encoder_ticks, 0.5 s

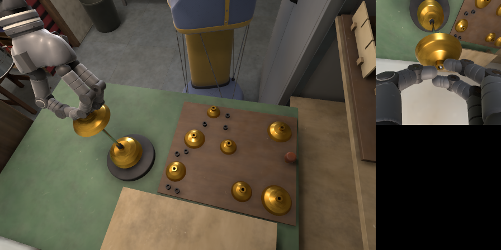R joints 142 55 -121 109 -71 14 58, 793 -369 1257, 44 12 -89, 4 99 16, 0, tips 0 -13 159, 15 18 161, -15 0 156. Torso joints 652. Base. Camera 1039 -103 1624, -47 -7 -88, 5 99 -10
3658,2676,675,3284,1243,2209,2711,0,0,-13,159,15,18,161,-15,0,156,652,0,0,2048

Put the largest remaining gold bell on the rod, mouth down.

3611,2700,645,3328,1299,2143,2726,0,0,-1,152,15,2,154,-15,-2,155,652,0,0,2048
